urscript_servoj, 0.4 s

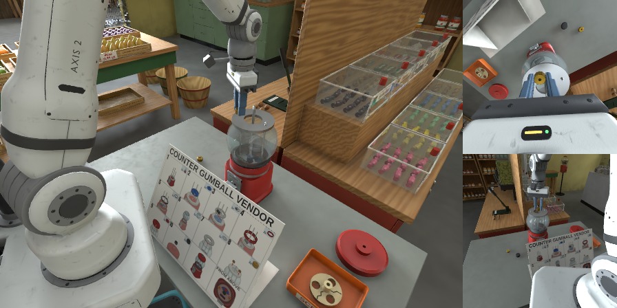R joints -27 21 108 0 51 -146, 494 224 366, 0 0 -100, 11 99 0, 23. Torso joints 599. Base. Camera 191 -361 722, 34 70 -63, 91 -42 2
servoj([-0.4757, 0.3599, 1.8865, 0.0020, 0.8955, -2.5566])
rq_move(201)
set_torso([0.599])
set_base([0.000, 0.000, 0.0000])

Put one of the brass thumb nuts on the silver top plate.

servoj([-0.5299, 0.4791, 1.7131, 0.0089, 0.9448, -2.8898])
rq_move(254)
set_base([0.000, 0.000, -0.0001])
